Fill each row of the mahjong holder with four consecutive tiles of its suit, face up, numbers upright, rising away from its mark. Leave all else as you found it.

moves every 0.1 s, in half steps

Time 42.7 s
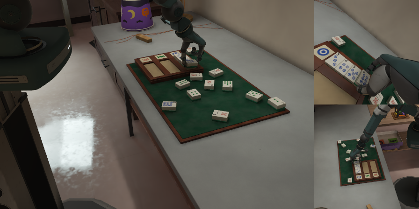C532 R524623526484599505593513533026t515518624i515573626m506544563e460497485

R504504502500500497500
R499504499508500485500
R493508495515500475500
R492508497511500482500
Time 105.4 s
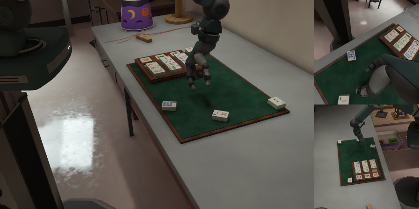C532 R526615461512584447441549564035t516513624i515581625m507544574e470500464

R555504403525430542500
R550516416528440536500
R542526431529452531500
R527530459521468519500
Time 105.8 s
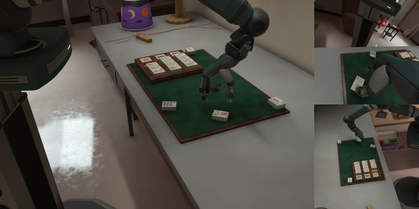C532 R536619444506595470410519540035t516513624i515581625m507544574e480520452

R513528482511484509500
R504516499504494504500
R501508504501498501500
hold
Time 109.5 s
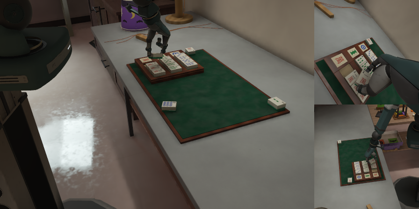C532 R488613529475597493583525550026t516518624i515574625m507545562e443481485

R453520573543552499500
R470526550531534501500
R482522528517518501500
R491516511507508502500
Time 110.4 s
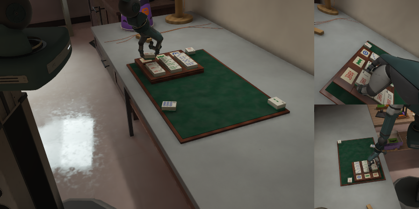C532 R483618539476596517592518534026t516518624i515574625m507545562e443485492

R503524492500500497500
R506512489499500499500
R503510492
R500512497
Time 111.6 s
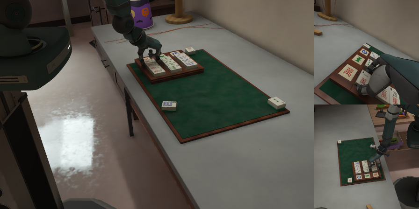C532 R483625537488596527594502535026t516518624i516573625m507545562e447490495

hold
R497502500t500508499i500493499
Rt500503500i500498500
Rt500499500i500501500
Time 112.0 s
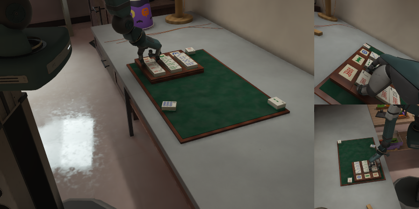C532 R483625537488596527594502535027t516518624i515574625m507545562e447490495

R500500500t500497500i500503500
R500486500t500496500i500505500
R499468496i500504500
R498446480499504501500t500499500i500503500m500499503
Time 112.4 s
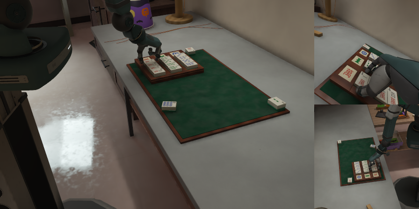C532 R483622537488596527594502535033t515514624i515578625m507545562e445488493

R497428462499506501500t500496500i500506500m500498507
R495420439500510500500t500484500i500517500m500499509
R493424422500514500500t500476499i500525498
R495438421500516500500t500479499i500520498m500501505
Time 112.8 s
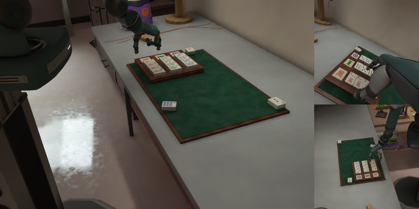C532 R482606525490596528596502528055t515499624i515595625m507543571e435474479

R497458429499514501500
R499480452499510501500
R501494475500506500500
hold
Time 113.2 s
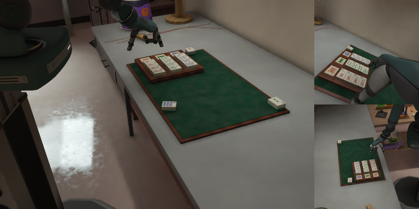C532 R481601515492596528598503521072t515488623i515606624m507544574e430469472

R502500496
hold
Rm500500501
hold
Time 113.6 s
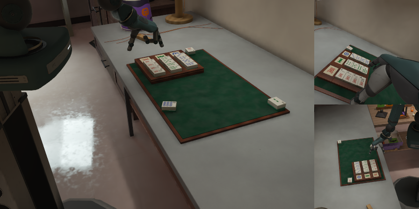C532 R482600514492596528598502520072t515488623i515606624m507544574e430469471

hold
hold
hold
hold
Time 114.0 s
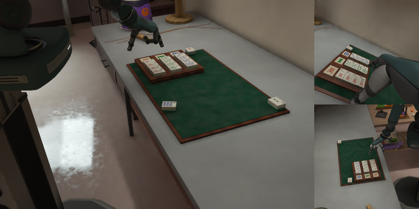C532 R482601514492596528598502520072t515488623i515606624m507544574e430469471

hold
hold
hold
hold
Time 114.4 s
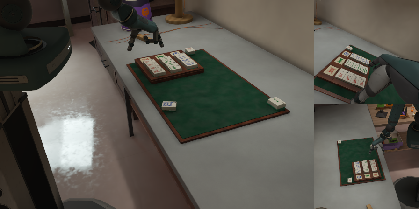C532 R482601514492596528598502520072t515488623i515606624m507544574e430469471

done
